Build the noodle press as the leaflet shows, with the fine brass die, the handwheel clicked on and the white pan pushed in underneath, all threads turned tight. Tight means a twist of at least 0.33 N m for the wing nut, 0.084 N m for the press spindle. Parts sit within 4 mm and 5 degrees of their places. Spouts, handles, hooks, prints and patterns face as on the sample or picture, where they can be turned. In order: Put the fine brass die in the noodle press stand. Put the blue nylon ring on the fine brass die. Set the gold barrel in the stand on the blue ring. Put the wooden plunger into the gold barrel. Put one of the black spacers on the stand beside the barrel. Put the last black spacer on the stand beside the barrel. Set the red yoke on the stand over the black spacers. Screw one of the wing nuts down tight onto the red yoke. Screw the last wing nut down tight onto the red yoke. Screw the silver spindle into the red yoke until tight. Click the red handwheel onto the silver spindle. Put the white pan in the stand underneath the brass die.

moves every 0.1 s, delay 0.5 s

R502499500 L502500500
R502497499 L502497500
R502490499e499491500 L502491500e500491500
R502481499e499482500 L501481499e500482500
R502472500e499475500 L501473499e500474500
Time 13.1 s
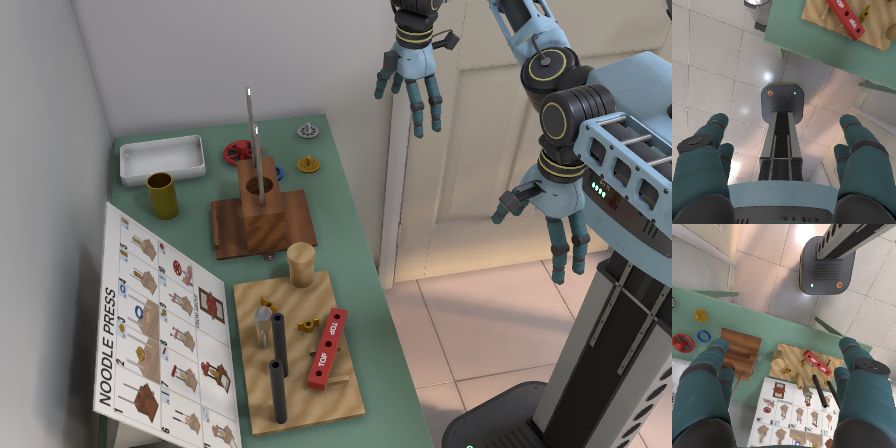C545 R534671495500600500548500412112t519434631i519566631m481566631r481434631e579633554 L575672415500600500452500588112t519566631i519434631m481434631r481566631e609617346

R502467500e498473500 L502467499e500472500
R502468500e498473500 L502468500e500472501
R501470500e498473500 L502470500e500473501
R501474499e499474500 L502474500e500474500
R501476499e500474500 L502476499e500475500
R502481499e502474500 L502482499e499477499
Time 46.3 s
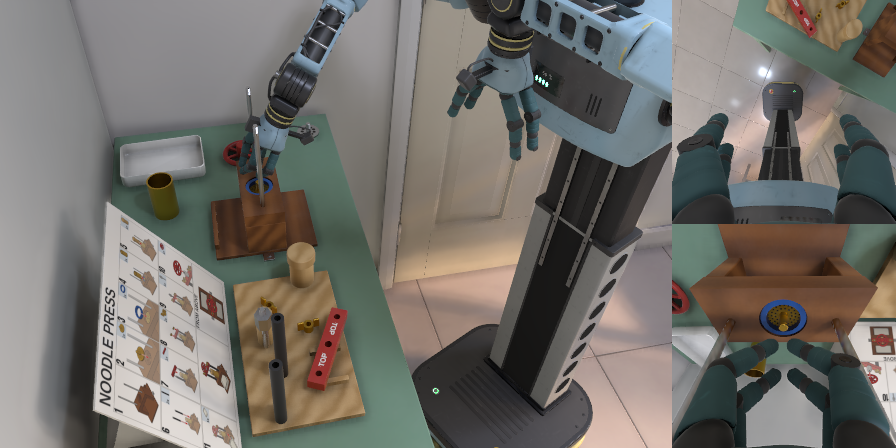C545 R457722519455589492519501402008t518487630i519511629m481511629r481489629e523640581 L562652457500600500441500580112t519566631i519434631m481434631r481566631e605597394

R524470511e518488516
R534490521e528488523
R536510533
R530524544
R520533552
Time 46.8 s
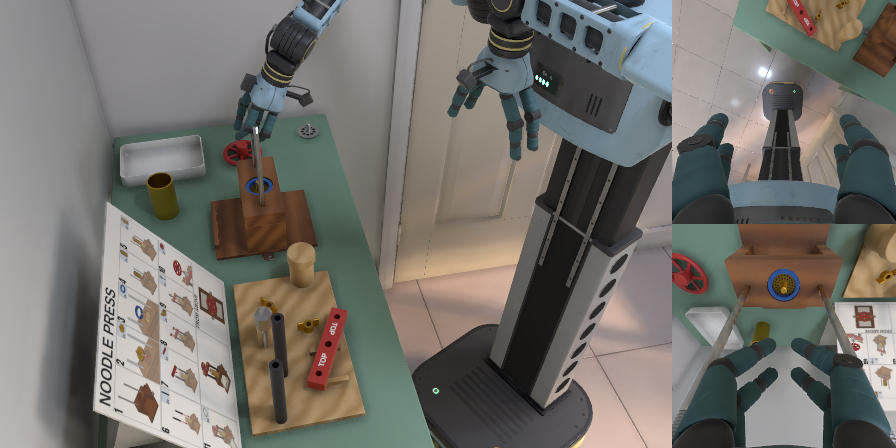C545 R458700519455589492519501402015t518484631i519516631m481515631r481485631e526634585 L562652457500600500441500580112t519566631i519434631m481434631r481566631e605597394

R509536555
R501538556
R496539556
R494540557
R493540556e500501500
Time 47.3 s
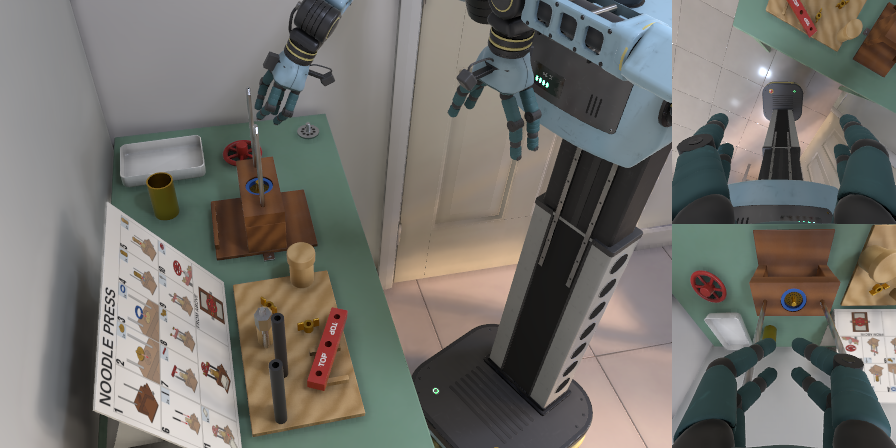C545 R470698531454589492519501402015t518484631i519516631m481516631r481484631e541627595 L562652457500600500441500580112t519566631i519434631m481434631r481566631e605597394

R492539555e496505499
R492538552
R493533544
R495526533
R497516521
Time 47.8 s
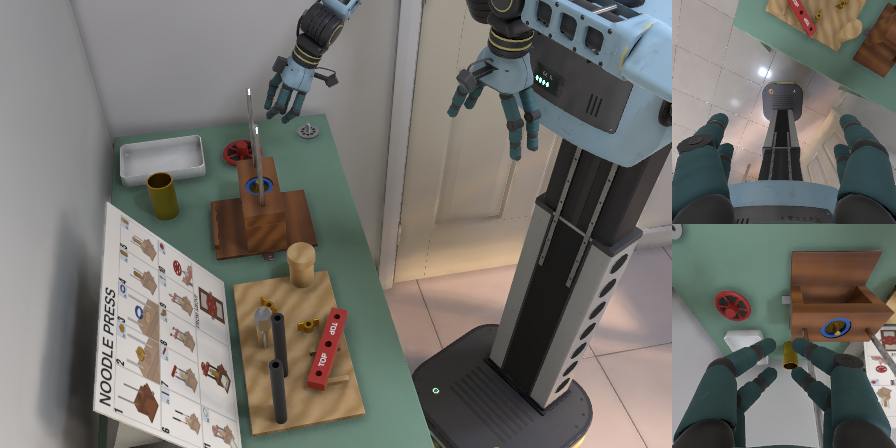C545 R470713552455589492520501402015t518484631i519516631m481516631r481484631e546624597 L562652457500600500441500580112t519566631i519434631m481434631r481566631e605597394

hold
hold
hold
hold
hold
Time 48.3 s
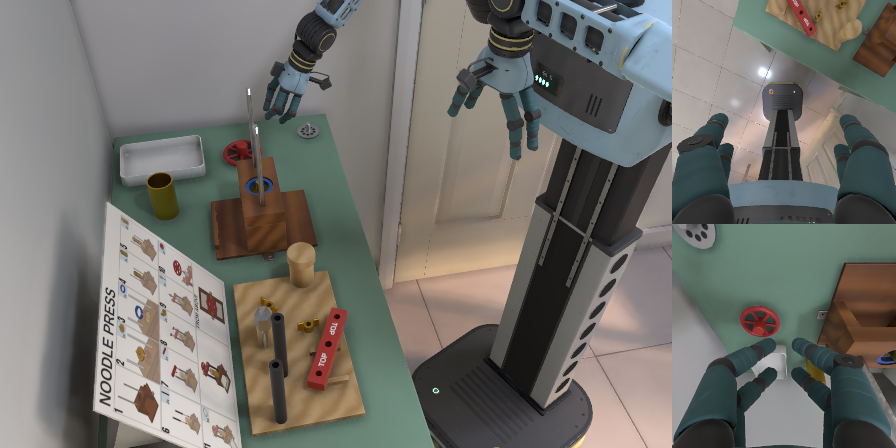C545 R466729573455589492520501402015t518484631i519516631m481516631r481484631e543626596 L562652457500600500441500580112t519566631i519434631m481434631r481566631e605597394

hold
hold
B503499501
B510496504
B522492509
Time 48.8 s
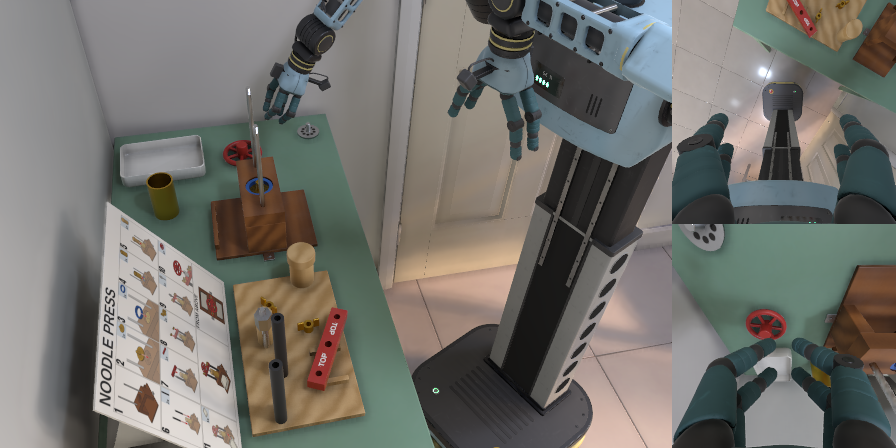C545 R466731576455589492520501402015t518484631i519516631m481516631r481484631e542626595 L562652457500600500441500580112t519566631i519434631m481434631r481566631e605597394

B534488513
B543485517
B550482519
B554481521
B556481521
B554482521
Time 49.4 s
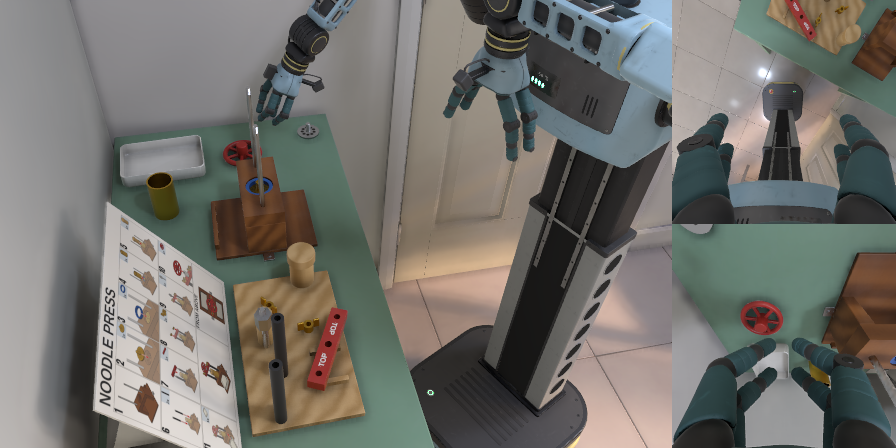C545 R458730570454588491522501402015t518484631i519516631m481516631r481484631e532627591 L557651454500600499439500579112t519566631i519434631m481434631r481566631e599597391

B549483519
B542485517
B532488513
B522492509
hold
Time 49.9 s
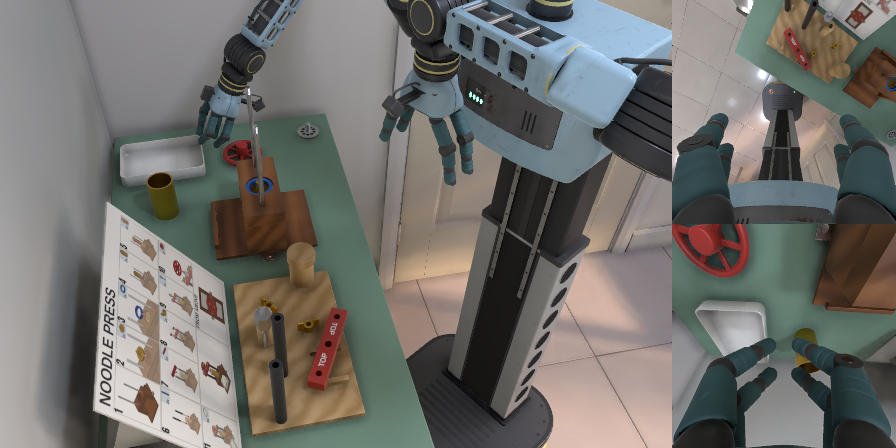C545 R423731548456589488529501404015t518484631i519516631m481516631r481484631e498627575 L530652439500600500433500574112t519566631i519434631m481434631r481566631e580597380

hold
hold
R503499500501499499500t500498500i500502500m500502500r500498500 B501500500
R498503497502499496500t500494500i500506500m500506500r500494500
R494507494503497491500t500493500i500507500m500507500r500493500
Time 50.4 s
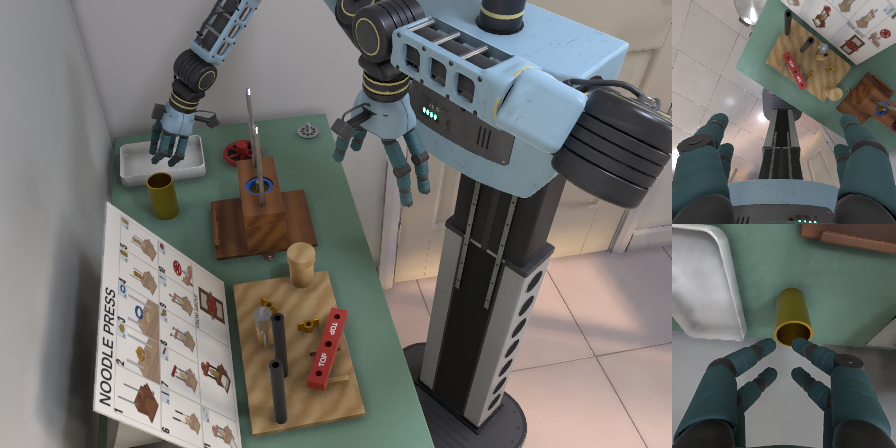C545 R406731535457589486533501406015t518484631i519516631m481516631r481484631e480626565 L517652430501600500430500572112t519566631i519434631m481434631r481566631e570597374

R494508494505496488500
R498508494505494485500t500492500i500508500m500508500r500491500
R500507495506494484500t500495500i500506500m500506500r500494500
R500507494507493483500t500490500i500511500m500511500r500489500
R498508493507493483500t500495500i500505500m500505500r500495500
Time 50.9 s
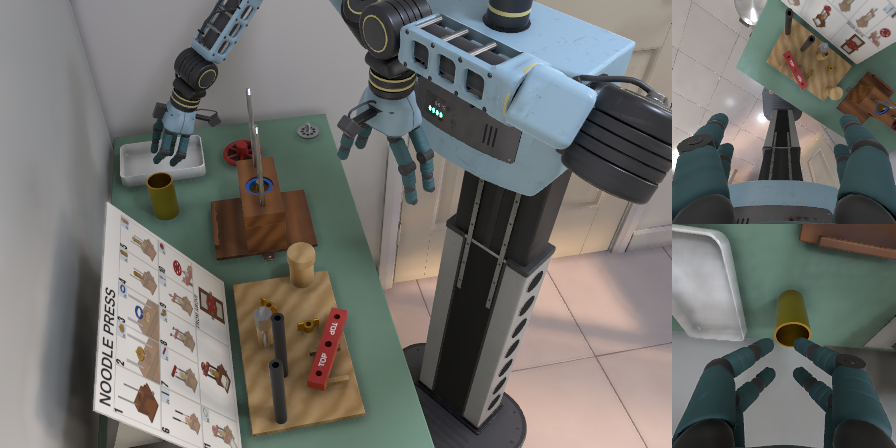C545 R406731535460591487534502406025t518479631i519520631m481520631r481480631e478627564 L518652431500600500430500572112t519566631i519434631m481434631r481566631e569597374

R496509493507494484500t500489500i500511500m500511500r500489500
R496509493507495485500t500495500i500505500m500505500r500495500
R497507495506496489500t500492500i500509500m500509500r500491500
R499504497505497492500
R501501499503498496500
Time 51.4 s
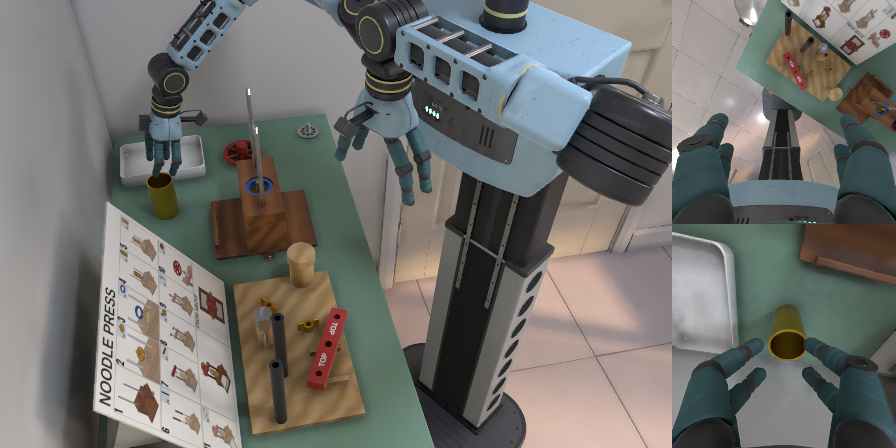C545 R405735533483598493543501410046t518469631i519531631m481531631r481469631e471633558 L518652431500600500430500572112t519566631i519434631m481434631r481566631e570597374

Ri500502500r500498500
hold
hold
hold
R501502500
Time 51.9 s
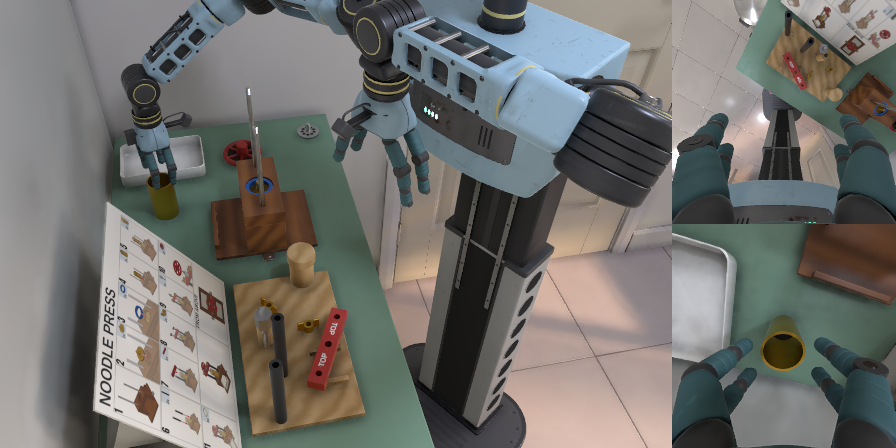C545 R404738531499600499548500412064t518459631i519540631m481540631r481460631e465639552 L518652431500600500430500572112t519566631i519434631m481434631r481566631e570597374

R501505500
R500511500
R500515500
R500518499
R500517499t500506500i500494500m500494500r500506500
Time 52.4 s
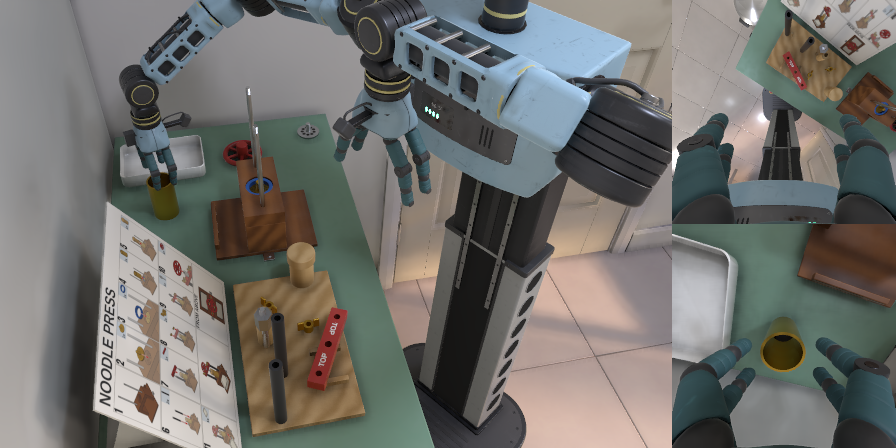C545 R404739531500600500548500412066t518459631i519541631m481541631r481459631e464640551 L518652431500600500430500572112t519566631i519434631m481434631r481566631e570597374

R501514500t500512500i500488500m500488500r500512500
R502510500t500512500m500488500r500512500
Rt500502500i500497500m500497500r500503500
R502501500t500509498i500486497m500486497r500514497
Rt500516495i500475492m500474492r500525492
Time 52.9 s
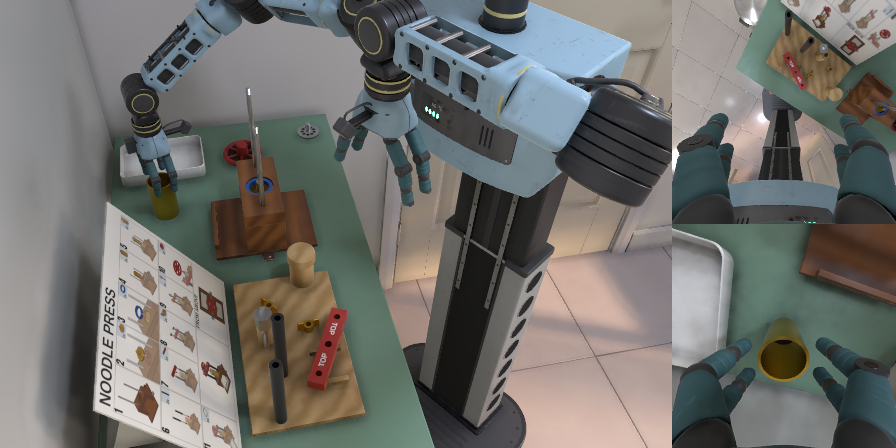C545 R403745531500600500548500412064t518460631i519540631m481540631r481460631e462643548 L518652431500600500430500572112t519566631i519434631m481434631r481566631e570597374

Rt500522493i500468488m500466488r500534488
Ri500470489m500468488
Rt500519494
hold
hold
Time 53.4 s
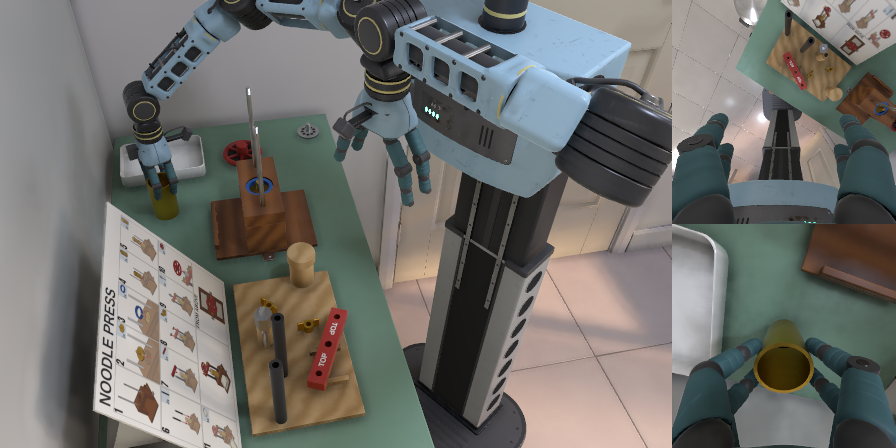C545 R403748531500600500548500412040t519472630i519528631m481530631r481470631e462645546 L518652431500600500430500572112t519566631i519434631m481434631r481566631e570597374

hold
hold
R501498499
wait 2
R502496500
R502493500
R500485500500498500500
R498475501500496500500
R493461502500492500500
R488449503500488500500
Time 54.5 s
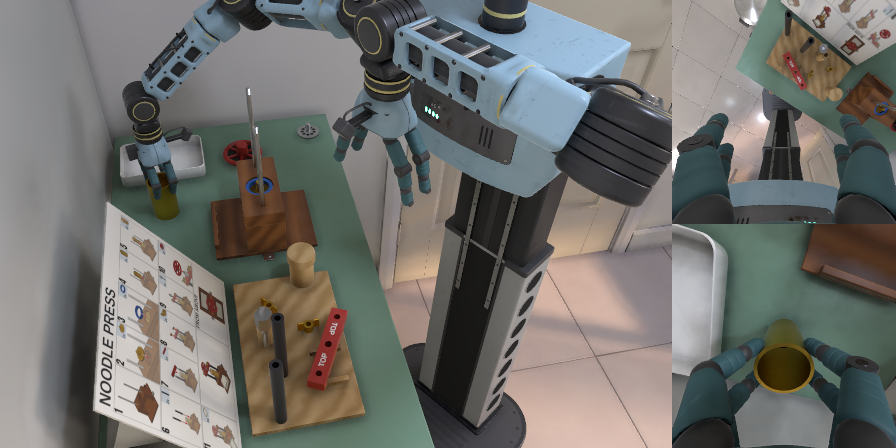C545 R403748531500600500548500412038t519473630i519528630m481529631r481471631e461645546 L518652431500600500430500572112t519566631i519434631m481434631r481566631e570597374

R485442504500485500500
R484443504500484500500
R488454503500487500500
R492467502500490500500
R496481501
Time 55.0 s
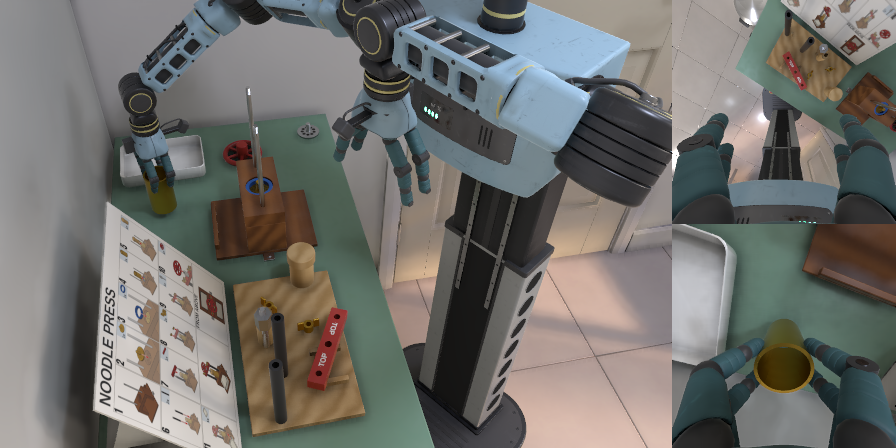C545 R401739531500600500553500415038t519473630i519528630m481529631r481471631e463640550 L518652431500600500430500572112t519566631i519434631m481434631r481566631e570597374

R499490500
hold
hold
hold
hold
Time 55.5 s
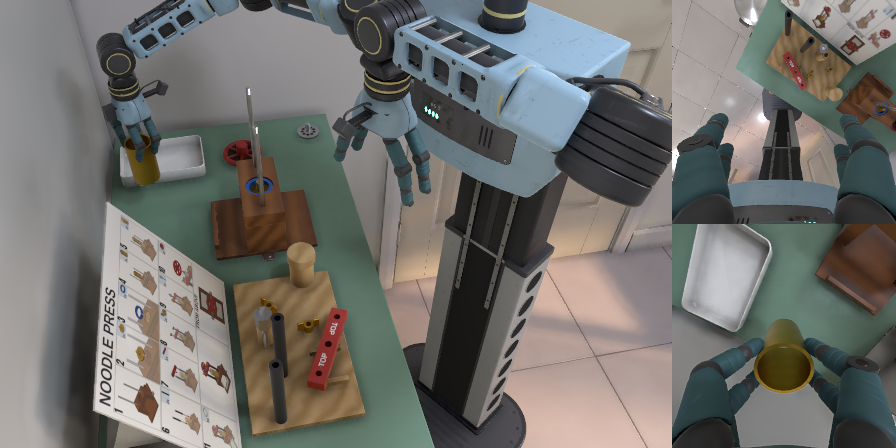C545 R395720533500600500568500427038t519473630i519528630m481529631r481471631e465637552 L518652431500600500430500572112t519566631i519434631m481434631r481566631e570597374

hold
R503498501
hold
hold
R502498500
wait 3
Rt499518495i501470489m501468488r501532488 B497507500
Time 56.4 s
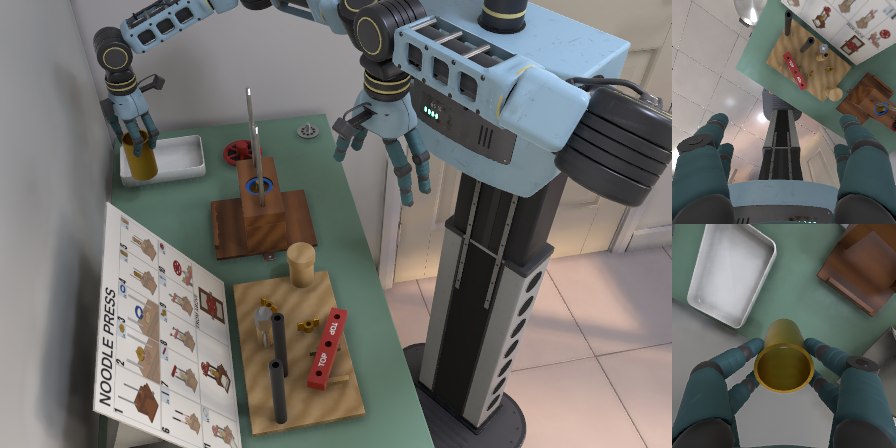C545 R395719533500600500569500428038t519473630i519528630m481529631r481471631e465636552 L518652431500600500430500572112t519566631i519434631m481434631r481566631e570597374

Ri501470489m501468488r501532488 B493520501
R504496499500500501500i501470489m501468488r501532488 B488534501
Ri501470489m501468488r501532488 B485546501
Ri501470489m501468488r501532488 B482555501
Ri501470489m501468488r501532488 B480559501
Ri501470489m501468488r501532488 B480559501
Ri501470489m501468488r501532488 B481555500
Ri501470489m501468488r501532488 B484547500
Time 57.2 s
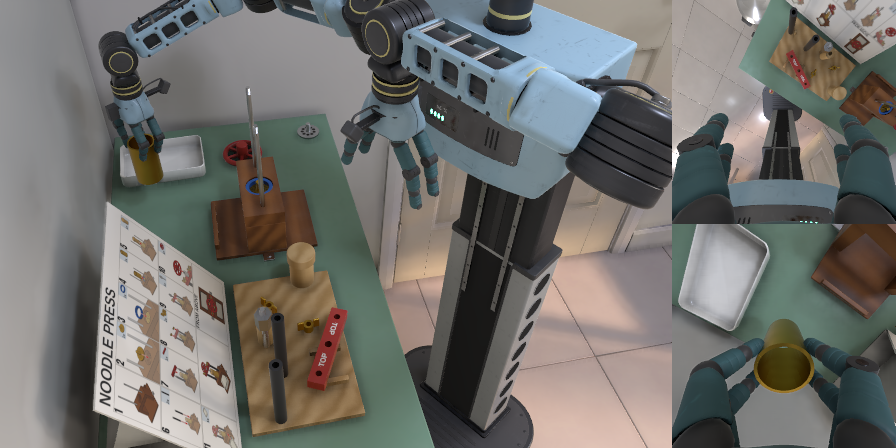C545 R403720529501600500569499428039t519473630i519528630m481529631r481471631e477636547 L525652427501600499430501572112t519566631i519434631m481434631r481566631e582597368

Ri501470489m501468488r501532488 B488535500
Ri501470489m501468488r501532488 B493522501
Ri502470489m501468488r501532488
Ri502470489m502468488r502532488
Ri502470489m502468488r502532488
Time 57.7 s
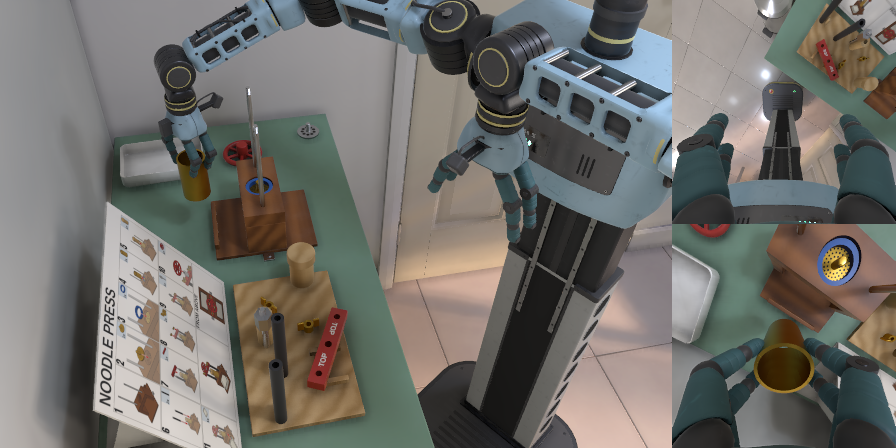C545 R432719513500600500570500428039t519473630i519528630m481529631r481471631e503637532 L555652411500600500430500571112t519566631i519434631m481434631r481566631e608597355

Ri502470489m502468488r502532488
R504497500i502470489m502468488r502532488
Ri502470489m502468488r502532488
Ri502470489m502468488r502532488
Ri502470489m502468488r502532488
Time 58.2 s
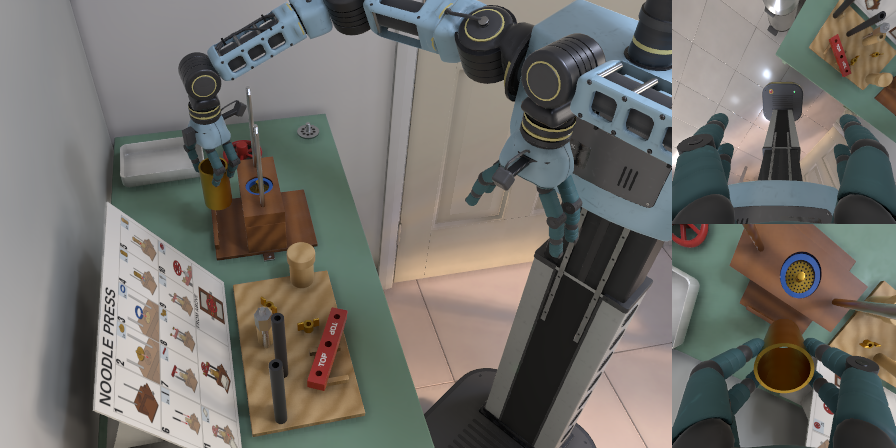C545 R439719509500600500570500428039t519473630i519528630m481529631r481471631e508637529 L562652408500600500430500571112t519566631i519434631m481434631r481566631e614597352

Ri502470489m502468488r502532488
Ri502470489m502468488r502532488
Ri502470489m502468488r502532488
Ri502470489m502468488r502532488
Ri502470489m502468488r502532488
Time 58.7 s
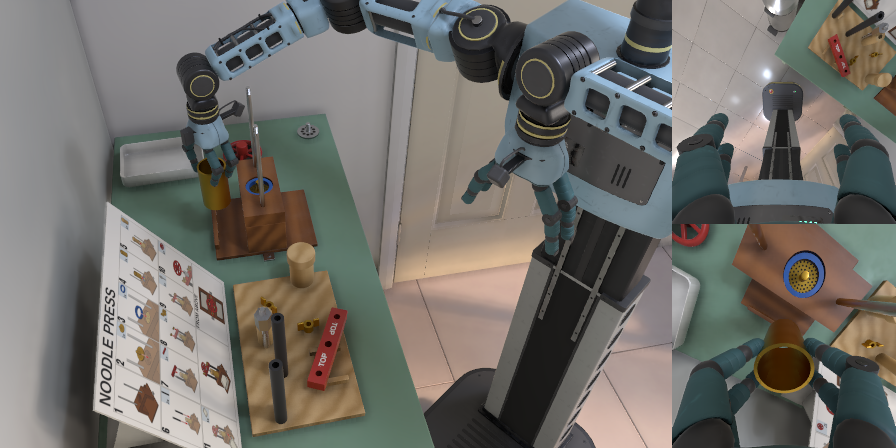C545 R439719509500600500570500428039t519473630i519528630m481529631r481471631e508636530 L562652408500600500430500571112t519566631i519434631m481434631r481566631e614597352

R504492501500499500500i502470489m502468488r502532488
R505485503500497500500i502470489m502468488r502532488
R510472509500495500500i502470489m502468488r502532488
R516458515500493500500i502470489m502468488r502532488
R525448522500491500500i502470489m502468488r502532488
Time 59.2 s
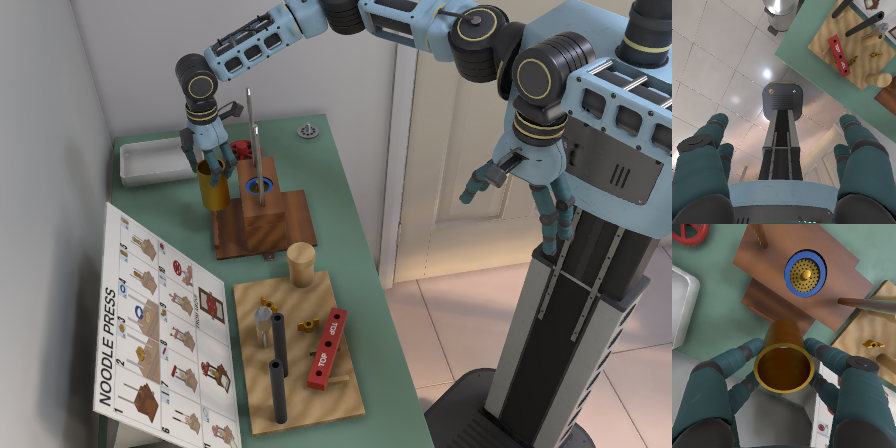C545 R439719510500600500570500428039t519473630i519528630m481529631r481471631e508636530 L562652408500600500430500571112t519566631i519434631m481434631r481566631e614597352

R531444526500489500500i502470489m502468488r502532488
R537448525500486500500i502470489m502468488r502532488
R540456519500482500500t499517496i502470489m502468488r502532488
R539473510500481500500i502470489m502468488r502532488
R535491502500483499500i502470489m502468488r502532488
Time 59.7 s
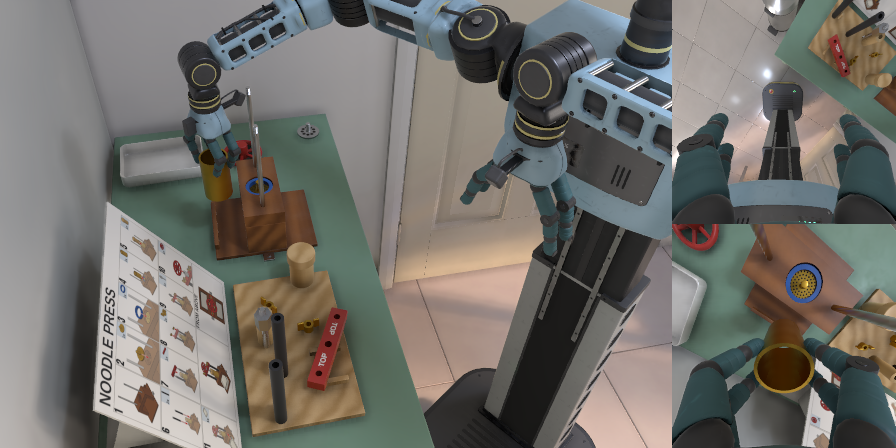C545 R442710513500600500574500433039t519473630i519528630m481529631r481471631e514631536 L561652408500600500430500571112t519566631i519434631m481434631r481566631e614597352

R525512499500488499500t499518495i502471489m502468488r502532488
R515528498i502471489m502468488r502532488
R507538499i502471489m502468488r502532488
R503541500i502471489m502468488r502532488
R502535500i502471489m502468488r502532488
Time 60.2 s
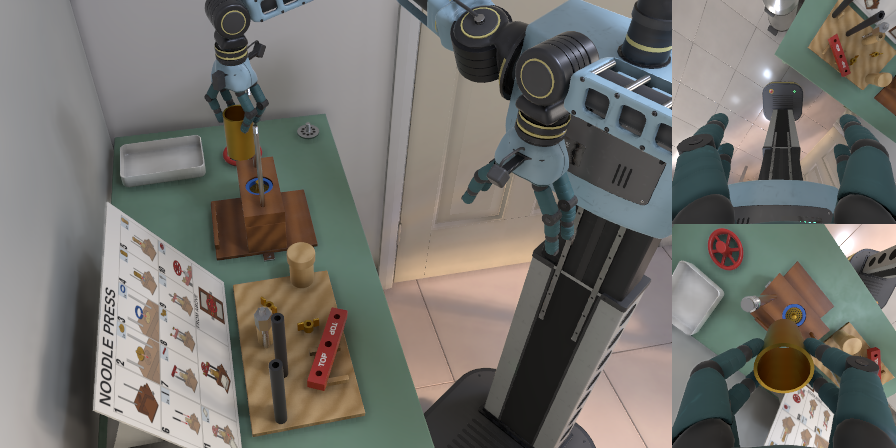C545 R457693521499600500587501451039t519472630i519527630m481529631r481471631e529623546 L562652408500600500430500571112t519566631i519434631m481434631r481566631e614597352

R503525500500499500500i502471489m502468488r502532488
R503513500i502471489m502468488r502532488
Ri502471489m502468488r502532488
R502500500i502471489m502468488r502532488
Ri502471489m502468488r502532488
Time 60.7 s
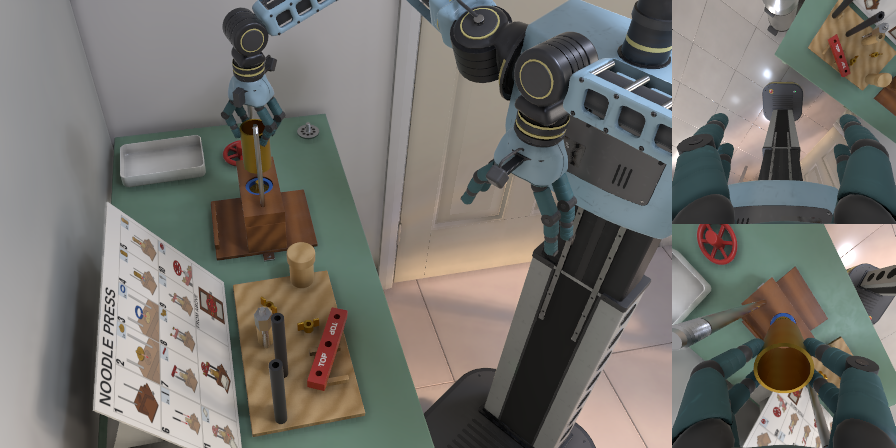C545 R461704520500600500591500458039t518472630i519527630m481529631r481471631e529623546 L562652408500600500430500571112t519566631i519434631m481434631r481566631e614597352

Ri502471489m502468488r502532488
Ri502471489m502468488r502532488
R502498500i502471489m502468488r502532488
R502500500i502471489m502468488r502532488
R502504500i502471489m502468488r502532488
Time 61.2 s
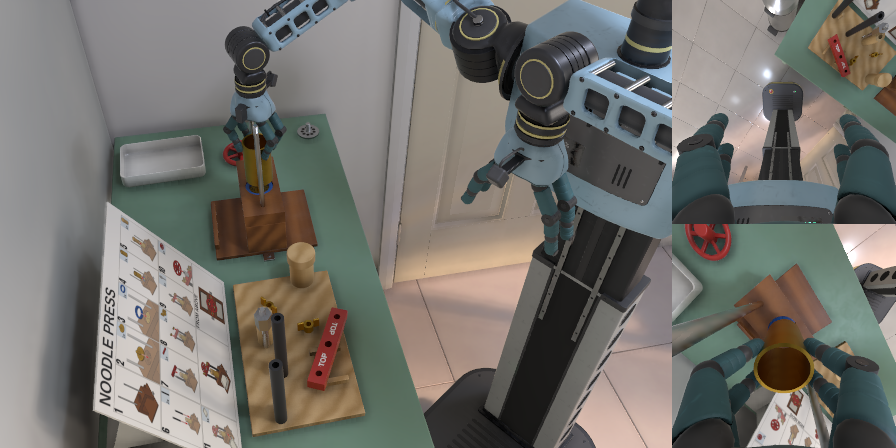C545 R461712520500600500591500458039t518472630i519527630m481529631r481471631e527624545 L562652408500600500430500571112t519566631i519434631m481434631r481566631e614597352

R501508500i502471489m502468488r502532488
R501510500499500500500i502471489m502468488r502532488e497507499
R501510500i502471489m502468488r502532488
R501508500i502471489m502468488r502532488
R502505501i502471489m502468488r502532488
R502502500i502471489m502468488r502532488
Ri502471489m502468488r502532488
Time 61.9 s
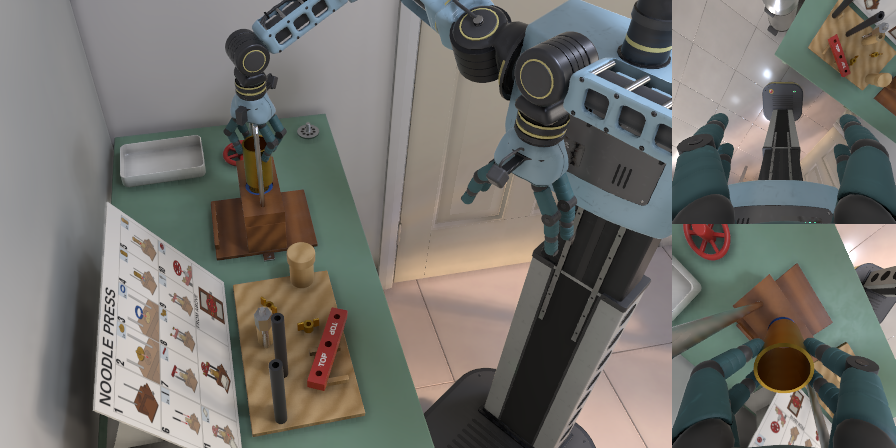C545 R461714520500600500591500458039t518472630i519527630m481529631r481471631e526625544 L562652408500600500430500571112t519566631i519434631m481434631r481566631e614597352

Ri502471489m502468488r502532488
Ri502471489m502468488r502532488
Ri502471489m502468488r502532488
Ri502471489m502468487r502532488
R502499500t500516496i502473491m502471490r502529490
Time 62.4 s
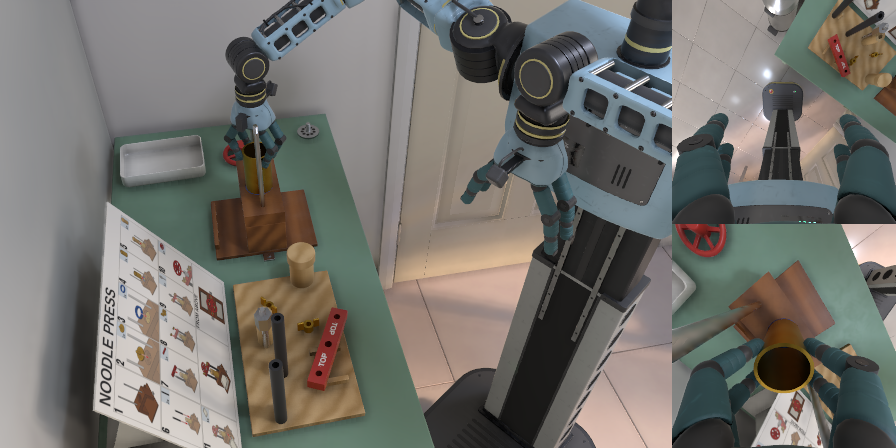C545 R461718520500600499591500458039t518472630i519527630m481529631r481471631e525627544 L562652408500600500430500571112t519566631i519434631m481434631r481566631e614597352

Rt500507499i501487497m501486497r501514497
Rt500499500i500501500m500501500r500499500
Rt500498500i500503500m500503500r500498500
Rt500496500i500504500m500504500r500496500
Rt500493500i500507500m500506500r500494500
Rt500493500i500507500m500506500r500494500
Rt500496500i500505500m500503500r500497500
R501500500i500502500
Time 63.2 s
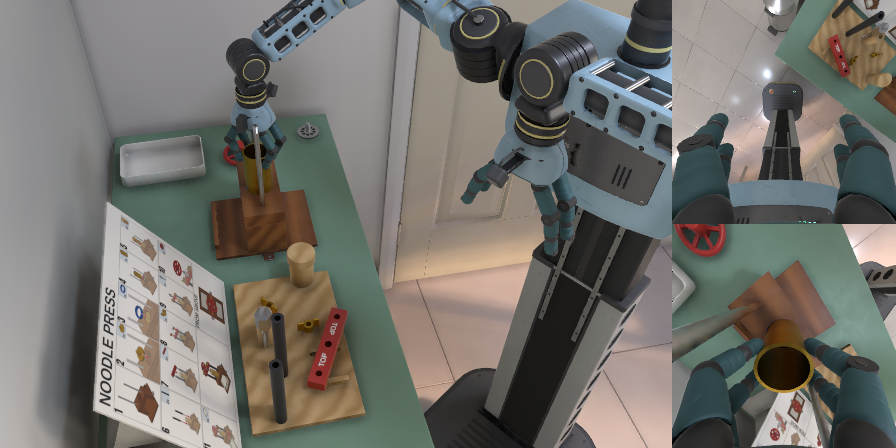C545 R461718520500600499591500458041t519471631i519528631m481530631r481470631e525627544 L562652408500600500430500571112t519566631i519434631m481434631r481566631e614597352

hold
hold
hold
R502496500
R502492500
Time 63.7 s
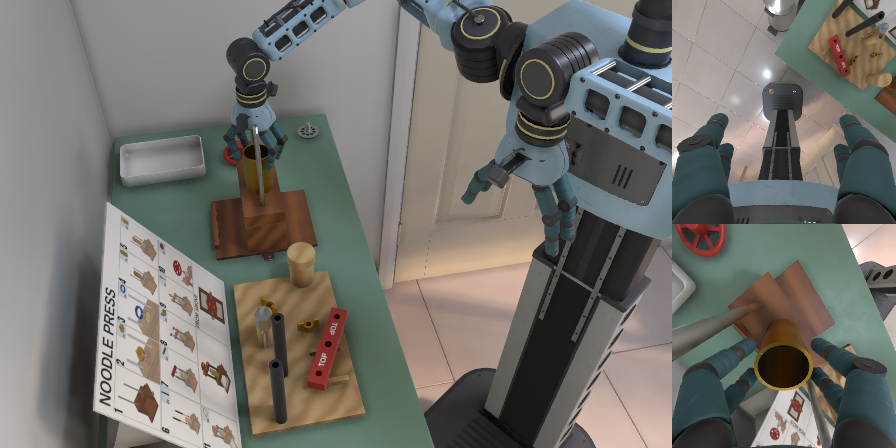C545 R461718520500600499591500458057t519463631i519537631m481537631r481463631e525627544 L562652408500600500430500571112t519566631i519434631m481434631r481566631e614597352

R502483500
R501473500
R501462500
R502454500
R504450499
R506452498r500499500
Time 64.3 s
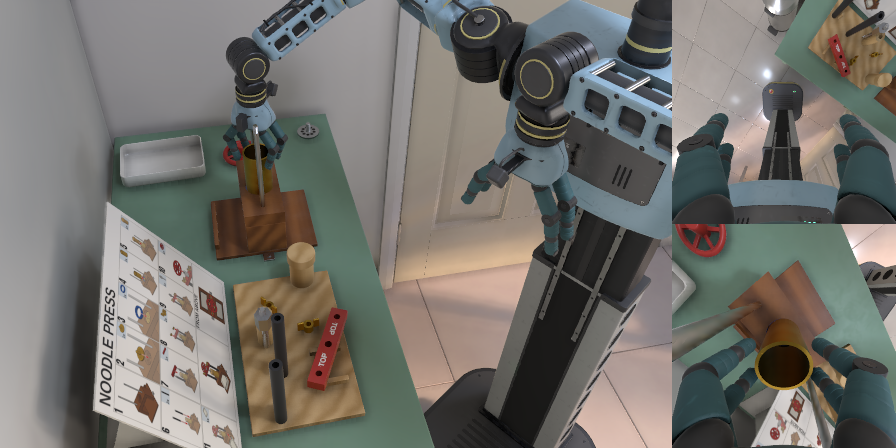C545 R461717520500600499591500458057t519463631i519537631m481537631r481463631e526626544 L562652408500600500430500571112t519566631i519434631m481434631r481566631e614597352

R515465494
R526482490t500499500i500501500m500501500
R539503485500499500500
R547519482r500499500e523494508
R551530478e517496505
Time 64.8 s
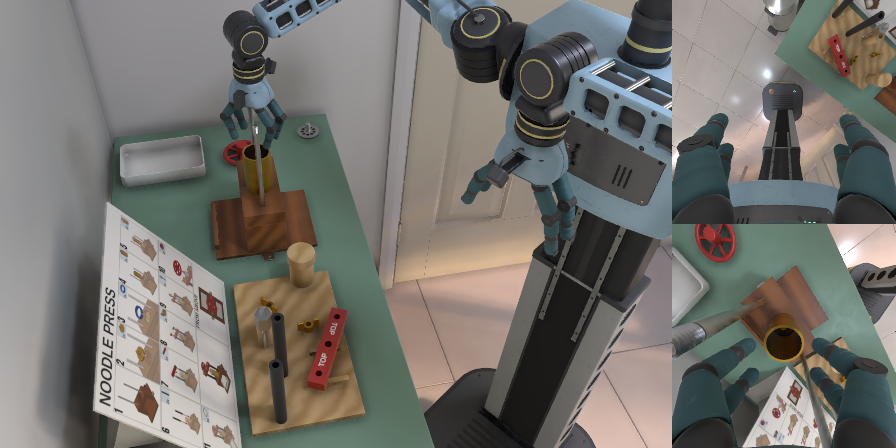C545 R461700520500600499591500458057t519463631i519537631m481537631r481463631e531623547 L562652408500600500430500571112t519566631i519434631m481434631r481566631e614597352

R549535473500499499500t500499500i500501500m500501500r500499500e509498503
R539538466e496502500
R529540461499498499500t500498500i500502500m500501500r500498500
R517542456m500501500
R509543453500498500500i500502500m500502500
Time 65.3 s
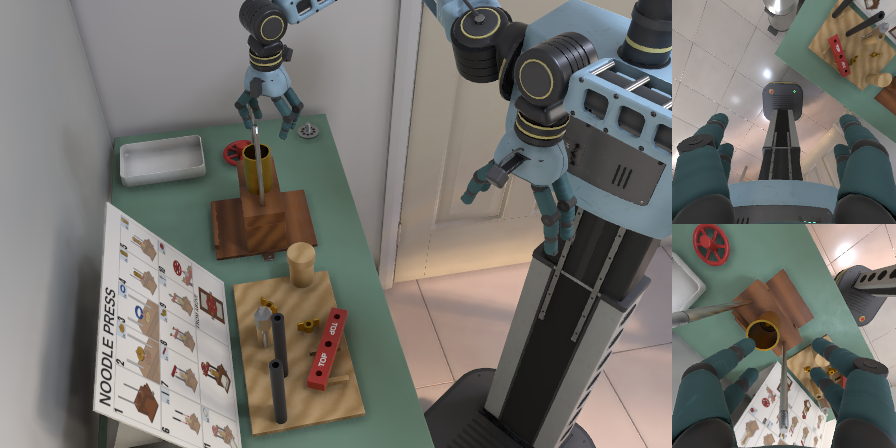C545 R474697515499600500591501459058t519463631i519537631m481538631r481462631e540619550 L562652408500600500430500571112t519566631i519434631m481434631r481566631e614597352

R502543451500498500500
R499544451t500499500i500502500r500499500
R498543453499498500500m500501500
R498541458
R499532467
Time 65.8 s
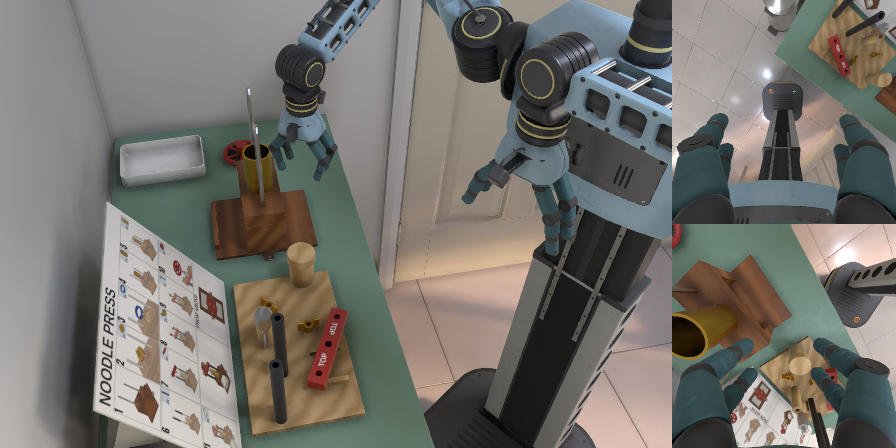C545 R486712502500600500592500461061t519461631i519539631m481538631r481461631e535621548 L562652408500600500430500571112t519566631i519434631m481434631r481566631e614597352

R500522477500499501500
R500511488
R501504495
hold
hold
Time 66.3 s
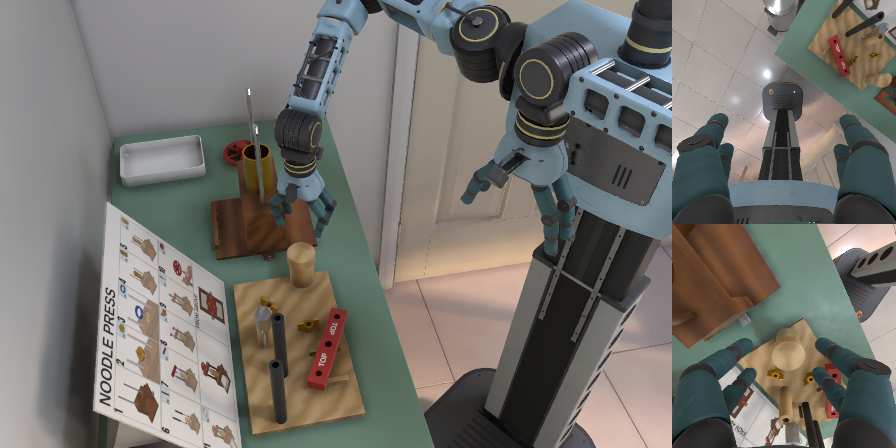C545 R485733480501600500593499463064t519460631i519540631m481540631r481460631e513634535 L562652408500600500430500571112t519566631i519434631m481434631r481566631e614597352

hold
R501502500
R501505500
R501510501
R501514501
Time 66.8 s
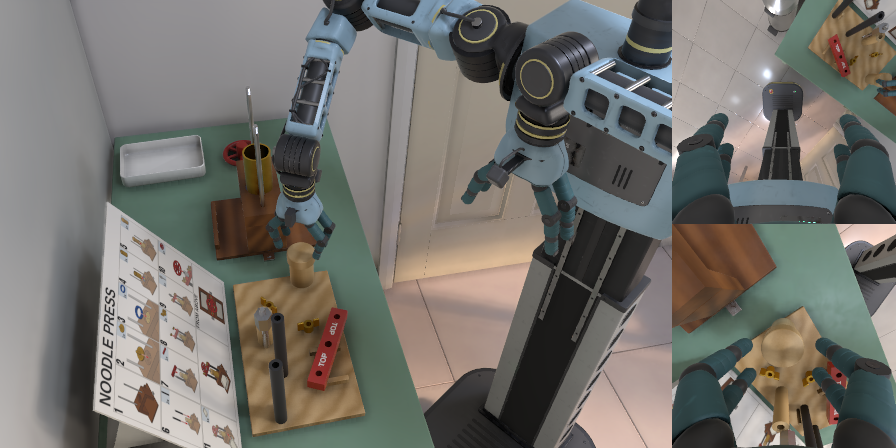C545 R485737476500600500593500464064t519460631i519541631m481540631r481460631e510637532 L562652408500600500430500571112t519566631i519434631m481434631r481566631e614597352

R501517501
R501517500500500500500t500506500i500494500m500494500r500506500
R501513500t500512500i500488500m500488500r500512500
R501509500t500512500i500488500m500488500r500512500
R502504500t500502500i500496500m500496500r500504500
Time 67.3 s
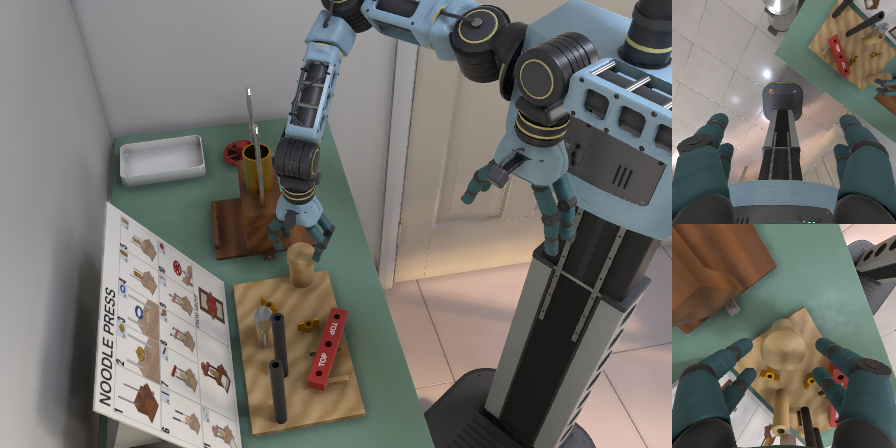C545 R485739476500600500593500464064t519460631i519541631m481540631r481460631e510637531 L562652408500600500430500571112t519566631i519434631m481434631r481566631e614597352

Rt500507499i500488498m500488498r500512498
Rt500513497i500479495m500479495r500521495
Rt500518495i500474492m500474492r500526492
hold
hold
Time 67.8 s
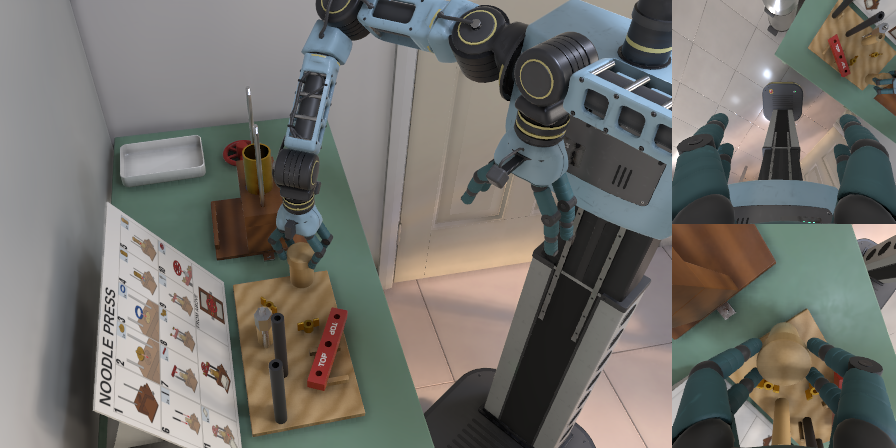C545 R485746476500600500593500464044t519471631i519531631m481531631r481470631e508640529 L562652408500600500430500571112t519566631i519434631m481434631r481566631e614597352

Rt499515496
hold
hold
R501497500
R501494500
R501486504
